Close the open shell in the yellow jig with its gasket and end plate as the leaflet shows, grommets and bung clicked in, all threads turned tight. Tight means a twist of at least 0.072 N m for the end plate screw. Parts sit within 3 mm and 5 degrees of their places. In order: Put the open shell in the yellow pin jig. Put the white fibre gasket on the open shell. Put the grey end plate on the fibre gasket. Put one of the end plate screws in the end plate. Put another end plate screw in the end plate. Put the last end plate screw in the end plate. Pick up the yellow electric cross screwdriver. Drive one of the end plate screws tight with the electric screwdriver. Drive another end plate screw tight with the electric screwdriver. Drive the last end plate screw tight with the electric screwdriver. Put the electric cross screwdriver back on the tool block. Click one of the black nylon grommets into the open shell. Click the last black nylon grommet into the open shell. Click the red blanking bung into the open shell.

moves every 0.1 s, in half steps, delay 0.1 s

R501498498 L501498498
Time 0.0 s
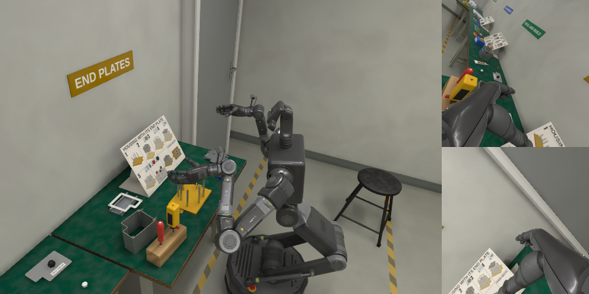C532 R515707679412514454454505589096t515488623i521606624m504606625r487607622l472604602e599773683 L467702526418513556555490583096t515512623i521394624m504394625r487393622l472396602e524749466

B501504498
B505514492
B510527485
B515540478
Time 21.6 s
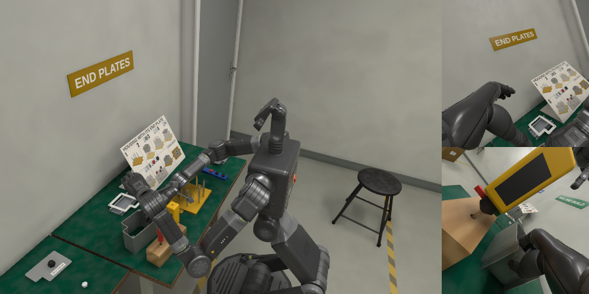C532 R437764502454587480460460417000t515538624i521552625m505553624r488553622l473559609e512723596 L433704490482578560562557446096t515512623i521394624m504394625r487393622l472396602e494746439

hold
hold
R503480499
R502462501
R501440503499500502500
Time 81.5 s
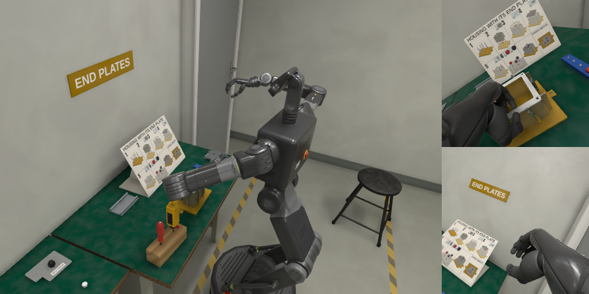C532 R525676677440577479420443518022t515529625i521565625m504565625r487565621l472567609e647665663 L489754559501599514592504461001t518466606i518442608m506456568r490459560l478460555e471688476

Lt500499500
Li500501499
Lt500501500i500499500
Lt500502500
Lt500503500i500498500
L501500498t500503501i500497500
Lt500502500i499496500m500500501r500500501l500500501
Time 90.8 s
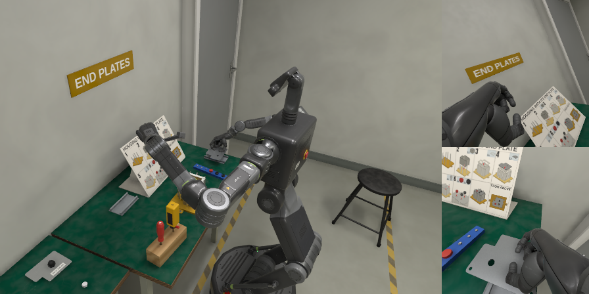C532 R511768661482587455407500537012t518528607i518565608m506545563r490543556l478542551e616702665 L439669530489575565549561438007t518469606i518437608m506456574r490460566l479461560e505666427

R480420441497500501500t500510496i502490495
R477426429
R474436421e481492506
R472446415
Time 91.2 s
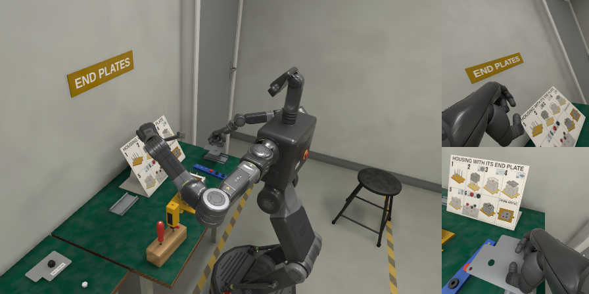C532 R507752650482587454407500537012t518528607i518565608m506545562r490543556l478542551e616698667 L439669530489575565549561438007t518469606i518437608m506456574r490460566l479461560e505666427

R470452410497498501500
R469460405
R469468405497500501500
R469474405
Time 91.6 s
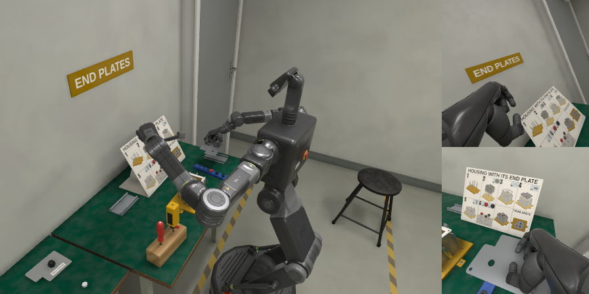C532 R502743632482587454407500537012t518528607i518565608m506545562r490543556l478542551e609700667 L439669530489575565549561438007t518469606i518437608m506456574r490460566l479461560e505666427

R469478405497500501500
R468482402
R468488402497500501500
R469492400e425536461
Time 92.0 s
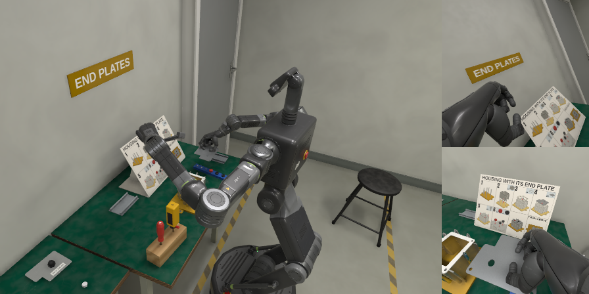C532 R495738612481586452407500537012t518528607i518565608m506545562r490543556l478542551e597707662 L439669530489575565549561438007t518469606i518437608m506456574r490460566l479461560e505666427

R469498400e425534457
R468502402499500502500e426534451
R469508403e430536444
R471512404e435534437
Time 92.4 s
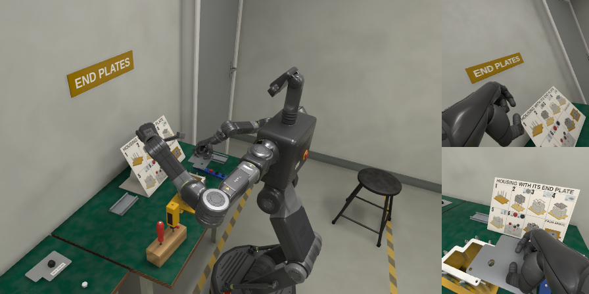C532 R487738589480585452407500537012t518528607i518565608m506545562r490543556l478542551e579717650 L439669530489575565549561438007t518469606i518437608m506456574r490460566l479461560e505666427

R472520406497500501500e441534434
R473530414e452532434
R480534432
R486528455
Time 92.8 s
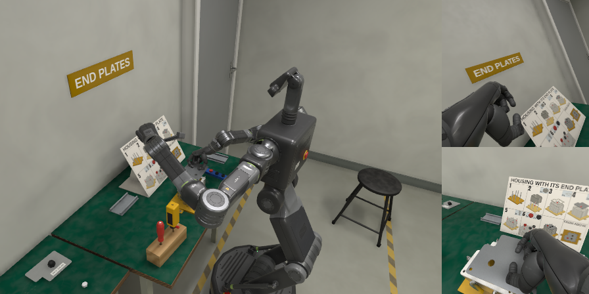C532 R482743572480585451407500537012t518528607i518565608m506545562r490543556l478542551e570722641 L439669530489575565549561438007t518469606i518437608m506456574r490460566l479461560e505666427

R493518477
R500508491
hold
hold
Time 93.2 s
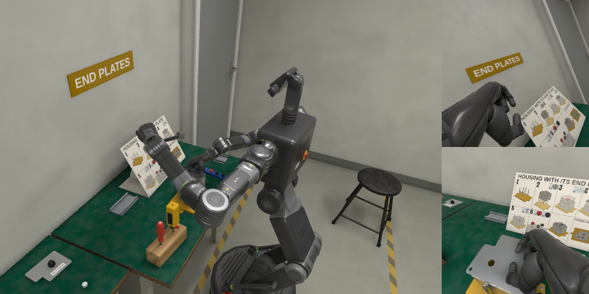C532 R480747565480585451407500537012t518528607i518565608m506545562r490543556l478542551e568725635 L439669530489575565549561438007t518469606i518437608m506456574r490460566l479461560e505666427

hold
R498506504497502496500
R497516505495502496500
R497522505
R500522504
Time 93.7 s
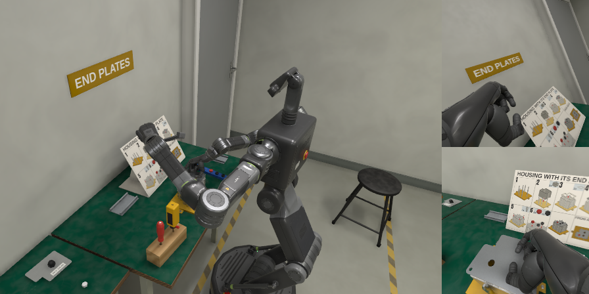C532 R480749566482584449408503538012t518528607i518565608m506545562r490543556l478542551e569725634 L439669530489575565549561438007t518469606i518437608m506456574r490460566l479461560e505666427

R504518502
R504514500501500498500
R503506499
R503502495t502510495
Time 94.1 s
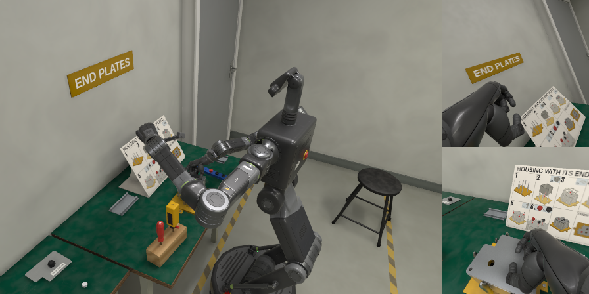C532 R480753566482585450408503538012t518528607i518564608m506545562r490543556l478542551e569726634 L439669530489575565549561438007t518469606i518437608m506456574r490460566l479461560e505666427

hold
hold
hold
R504500497497498501500
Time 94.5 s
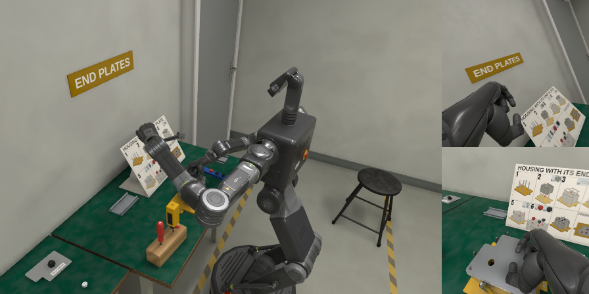C532 R480753566482585450407503538012t518528607i518564608m506545562r490543556l478542551e569726634 L439669530489575565549561438007t518469606i518437608m506456574r490460566l479461560e505666427

R504502497t501508497i501492497
R504502497497498501500t500503499i500497499
Rt500499500i500501500
Rt500498500
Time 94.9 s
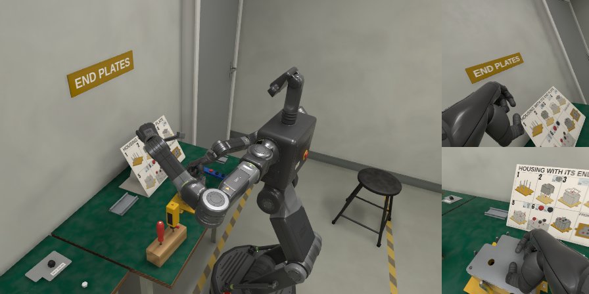C532 R480753566483585449407503536012t518528607i517564608m506545562r490543556l478542551e569726634 L439669530489575565549561438007t518469606i518437608m506456574r490460566l479461560e505666427

Rt500497500i500503500
Rt500498500
hold
hold
hold
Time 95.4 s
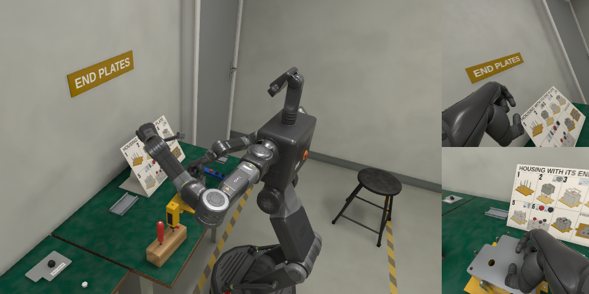C532 R480753566483584449407503536016t518525607i517567608m506545562r490543556l478542551e569726634 L439669530489575565549561438007t518469606i518437608m506456574r490460566l479461560e505666427

hold
R503486499
R503468499500500500500t499504499i500496499m500499512r500497510l501497509e488486507
R501448503502498501500t499506499i500494499
R502438510505492498500
R500420522512482497500i500496500
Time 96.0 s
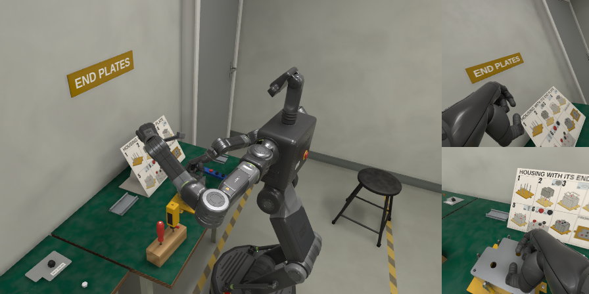C532 R480746565484585450406503535009t517530606i518563608m506543573r490540565l479539559e566722636 L439669530489575565549561438007t518469606i518437608m506456574r490460566l479461560e505666427

R500408538521474494500i500498500
R500408560525470494500t500502500
R501420576525470494500t500499500
R503438590524468496500t501501499i501496499m500500499l500500499
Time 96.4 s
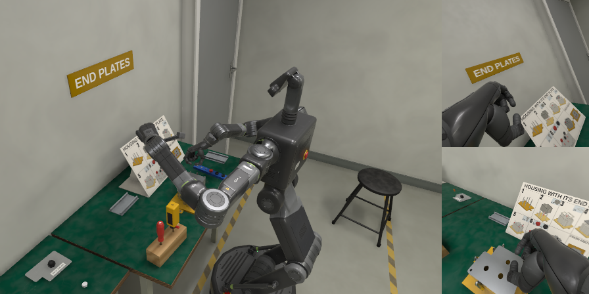C532 R480731573493591459402502521006t517532606i518561608m506544574r490540566l479539560e560711643 L439669530489575565549561438007t518469606i518437608m506456574r490460566l479461560e505666427

R504458597525468499500t500501500i500499500m500499500l500499500
R504482606525468499500t500502499i500498499m500500499l500500499e529450550
R505504605526468502500t500501501i500501501m500500501l500500501e534462543
R505526605526468502500
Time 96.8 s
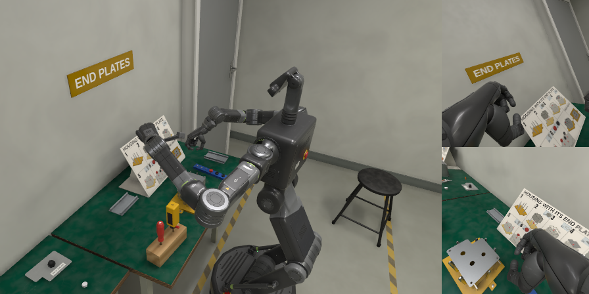C532 R480722592502597475400502500003t518533606i518559607m506543574r490540566l479539559e563698653 L439669530489575565549561438007t518469606i518437608m506456574r490460566l479461560e505666427

R506544598525468503500
R505560589526470506500i500501500
R508574580525470508500
R508584566524468510500
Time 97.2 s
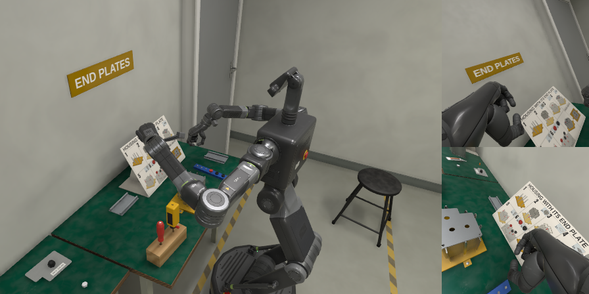C532 R481733615503600496403501475003t518533607i519560608m506543574r490540566l479539560e573697660 L439669530489575565549561438007t518469606i518437608m506456574r490460566l479461560e505666427

R505592558524468510500
R506602547523468511500
R506604538523470513500e522526495
R507604528523470513500
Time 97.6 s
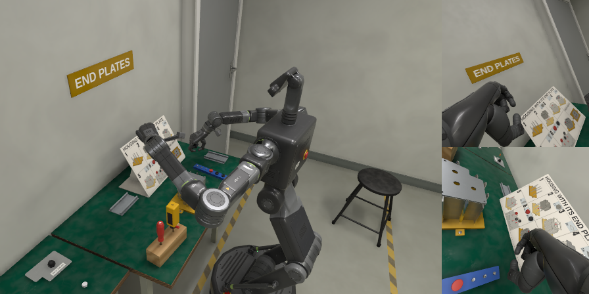C532 R481752627495599512411501455004t518533607i518560608m506543575r490540566l479539560e578702660 L439669530489575565549561438007t518469606i518437608m506456574r490460566l479461560e505666427

R506596521520472514500
R505578512514478511500
R505552509511486510500
R503522504506492505500
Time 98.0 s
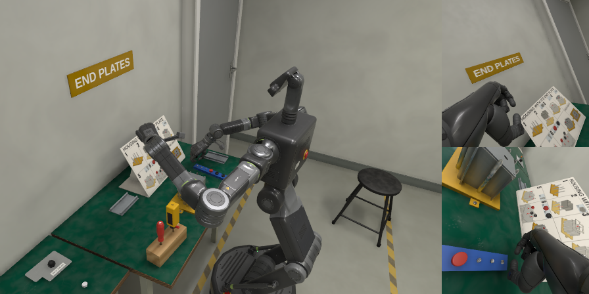C532 R482770631484596522420500440004t518533607i518560608m506543575r490540566l479539560e580707658 L439669530489575565549561438007t518469606i518437608m506456574r490460566l479461560e505666427

hold
hold
hold
R502508501
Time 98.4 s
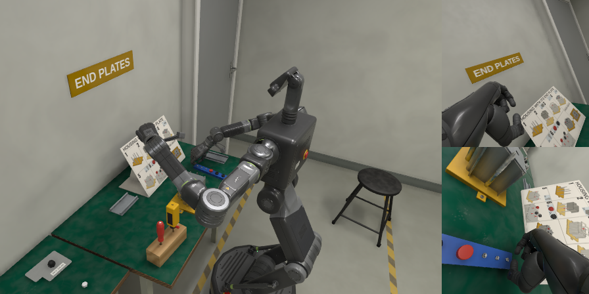C532 R482772631482596523421500438004t518533607i518560608m506543575r490540566l479539560e580707658 L439669530489575565549561438007t518469606i518437608m506456574r490460566l479461560e505666427

R504518502
R504524502
R502520501
R502518501
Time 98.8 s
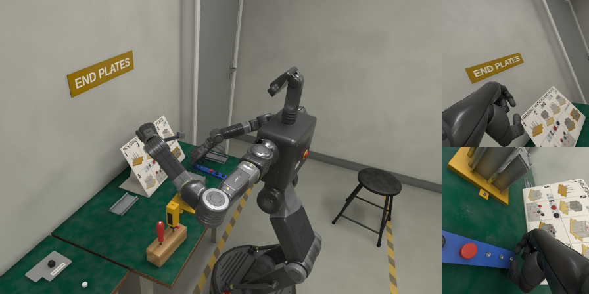C532 R482776631482596523421500438004t518533607i518560608m506543575r490540566l479539560e580709657 L439669530489575565549561438007t518469606i518437608m506456574r490460566l479461560e505666427

R502512501
hold
R504502502
Rt500503500i500498500
Rt500505500i500495501
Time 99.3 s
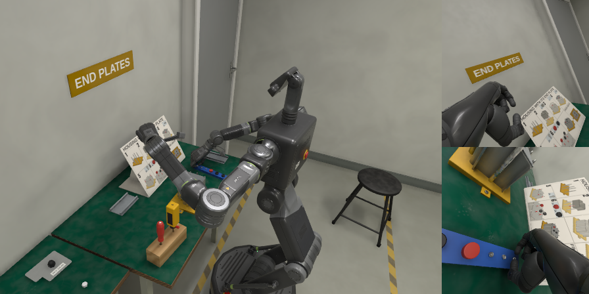C532 R482778631482596523421500438003t518534607i519560608m506543575r490540566l479539560e580710656 L439669530489575565549561438007t518469606i518437608m506456574r490460566l479461560e505666427

hold
Rt500498500i500495501
Ri501495500
Rt500500499i500499499m500500499l500500499
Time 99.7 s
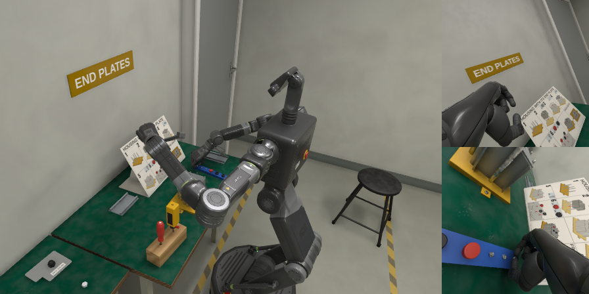C532 R482777631482596523421500438000t517535607i519555608m506543574r490540566l479539560e580710656 L439669530489575565549561438007t518469606i518437608m506456574r490460566l479461560e505666427

Rt500504498i500498498m500500497r500501498l500500498
Rt500505498r500500497l501500497
Rt501505498i501496498m500500497r500500497
Rm500500497r500500497l501501497
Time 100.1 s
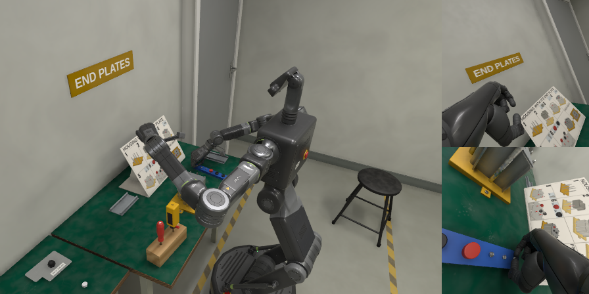C532 R482778631482596523421500438000t517535606i519554607m506543571r490540563l479539557e580710656 L439669530489575565549561438007t518469606i518437608m506456574r490460566l479461560e505666427

Rm500500497r500500497
Rm500500497r500500497l500500498
Rm500500497r500500497l500500498
hold
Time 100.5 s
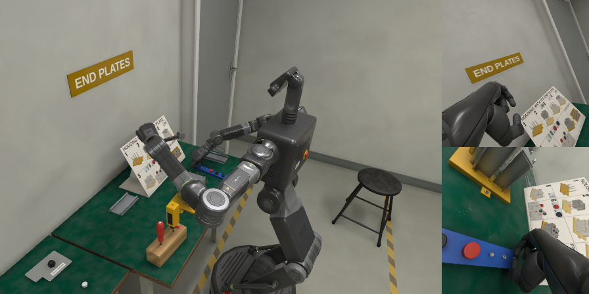C532 R482778631482596523421500438000t518535606i519554607m507544567r491540559l479540554e580710656 L439669530489575565549561438007t518469606i518437608m506456574r490460566l479461560e505666427

R502496501m500500497r499501498l500501498
R502484501
R502470501
R502460501499498502500t500504498i500497498m500501498r500501499l500501499
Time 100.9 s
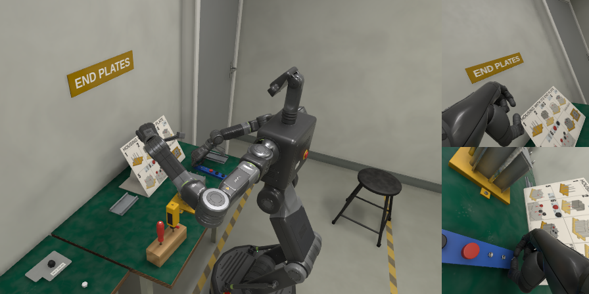C532 R482776631482596523421500438000t518535606i519554608m507544565r490541558l478541552e580709657 L439669530489575565549561438007t518469606i518437608m506456574r490460566l479461560e505666427

R502450492497494501500t500503499i500498499m500501500r500502499
R501434480498488499500t500502499m500500502r500501501l500500501
R501422467500482500500m500500503r500500502l501499502
R503418453500480500500m500500503r500499503
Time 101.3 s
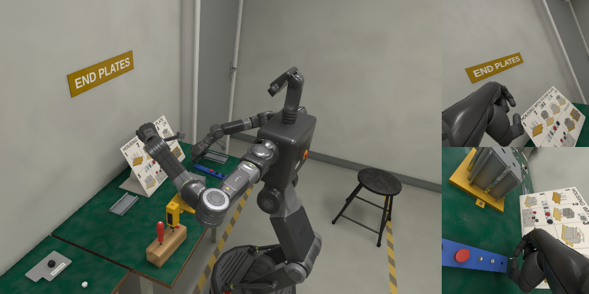C532 R482765628481596522425500434000t518535607i519554608m507544565r490542558l478541552e581705659 L439669530489575565549561438007t518469606i518437608m506456574r490460566l479461560e505666427

R503422439498478499500
R503430430499478497500e470470503
R503440421499478497500
R504448415499478497500
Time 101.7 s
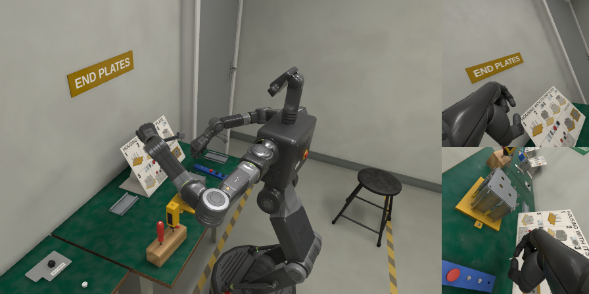C532 R482750615478596518436500423000t518535607i519554608m507544567r490541560l479540554e577700660 L439669530489575565549561438007t518469606i518437608m506456574r490460566l479461560e505666427

R502456410498478499500
R503462408498478499500
R503470406498478499500
R502476405500478500500
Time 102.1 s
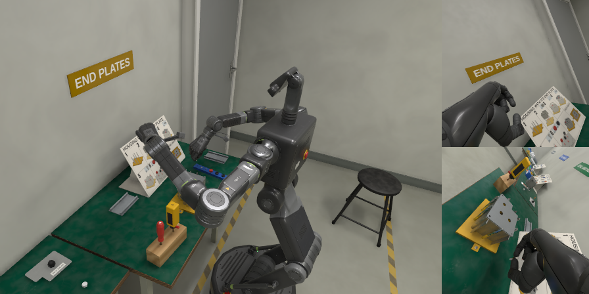C532 R482741594476596514450500413000t518535606i519554608m507544567r490541560l479540554e566697656 L439669530489575565549561438007t518469606i518437608m506456574r490460566l479461560e505666427

R503482403500478500500
R503488403498478499500
R503492403498480499500
R503498403498480499500
